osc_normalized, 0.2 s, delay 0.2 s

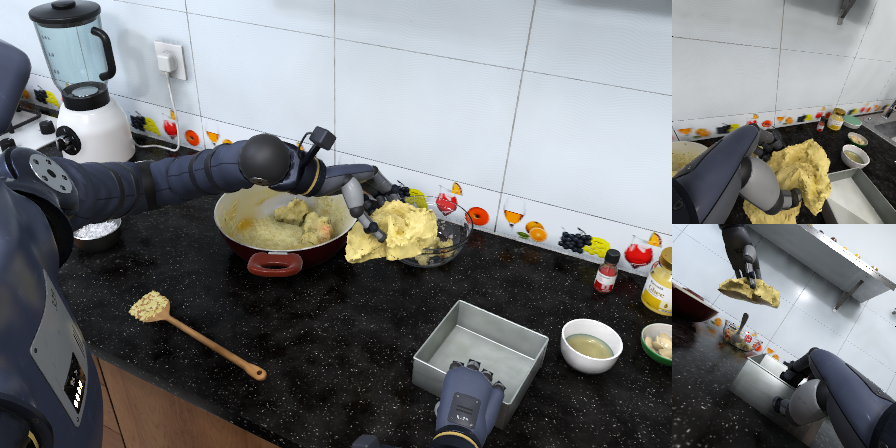R 597 26 954, 40 62 -68, 45 52 73, 7, tips 15 34 124, 21 58 125, 4 53 125, -12 51 122, -29 53 109. L 565 241 1108, 51 -47 -72, -74 -66 -9, 44, tips 15 -12 124, 21 -71 126, 4 -73 125, -13 -77 121, -29 -73 109. Camera 261 -498 1649, 23 79 -57, 96 -28 0

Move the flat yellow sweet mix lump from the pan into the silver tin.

[0.000, 0.001, 0.000, 0.000, 0.000, 0.000, 1.00, 0.000, 0.000, 0.000, 0.000, 0.000, 0.000, 0.000, 0.000, 0.000, 0.000, 0.000, 0.000, 0.000, 0.000, 0.000, 0.163, -0.247, -0.037, 0.122, 0.117, 0.088, 0.42, 0.000, 0.000, 0.000, 0.000, 0.000, 0.000, -0.001, 0.006, -0.002, 0.000, 0.000, 0.000, 0.000, 0.000, 0.000]
